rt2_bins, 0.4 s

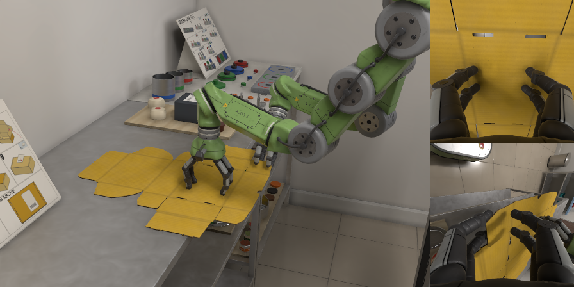R 423 -152 18, 7 65 -76, -6 76 65, 29, tips 19 -23 146, 18 22 146, -18 23 146, -18 -23 146. L 538 45 17, 0 -1 -100, 100 1 0, 82, tips 18 48 147, 18 -50 146, -18 -50 147, -18 46 146. Base. Camera 114 1332 720, 28 -88 -39, -95 -31 3

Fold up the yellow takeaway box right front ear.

0 128 157 163 91 127 125 195 128 128 128 128 128 128 128 128 128 128 128 128 128 128 128 128 128 128 118 128 128 128 128 129 128 128 129 128 128 130 128 128 128 128
